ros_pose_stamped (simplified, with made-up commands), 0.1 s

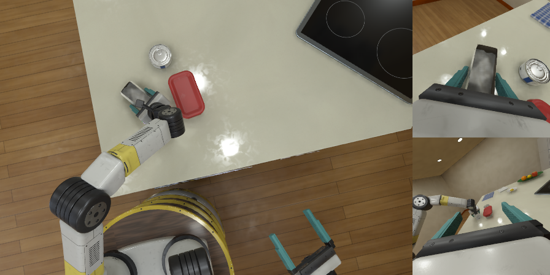R 181 -461 1233, 94 33 -7, 30 -92 -25, 110. L 677 -91 958, 54 42 -73, 61 -79 0, 71. Camera 382 -270 2081, 9 -2 -100, -22 -98 0
right_pose: {position: {x: 0.1811, y: -0.4610, z: 1.2329}, orientation: {x: -0.731, y: -0.030, z: -0.653, w: 0.195}}
right_gripper: {position: 0.1100}
left_pose: {position: {x: 0.6775, y: -0.0906, z: 0.9576}, orientation: {x: -0.881, y: -0.301, z: -0.346, w: 0.118}}
left_gripper: {position: 0.0710}

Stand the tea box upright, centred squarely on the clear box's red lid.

right_pose: {position: {x: 0.1811, y: -0.4610, z: 1.2329}, orientation: {x: -0.731, y: -0.031, z: -0.653, w: 0.195}}
left_pose: {position: {x: 0.6826, y: -0.0863, z: 0.9477}, orientation: {x: -0.880, y: -0.302, z: -0.349, w: 0.116}}
left_gripper: {position: 0.0680}
